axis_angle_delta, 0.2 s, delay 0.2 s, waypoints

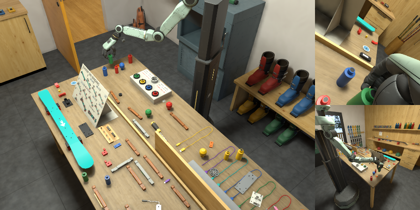R 669 297 960, 1 0 -100, 49 87 1, 31, tips 19 30 148, 30 80 150, 8 80 150, -13 50 69. Base. Camera -771 1651 2298, 40 -58 -71, -82 -57 0

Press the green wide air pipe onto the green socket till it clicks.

position: -11.5 2.1 7.2; rotation: -0.33 0.93 0.19 0.4; gripper: 1.6; thumb: 0.0 1.3 -0.3; index: -0.1 -0.7 -0.2; middle: -0.1 -0.7 -0.2; ring: 0.0 0.2 -0.1
base: 0.0 0.0 0.0
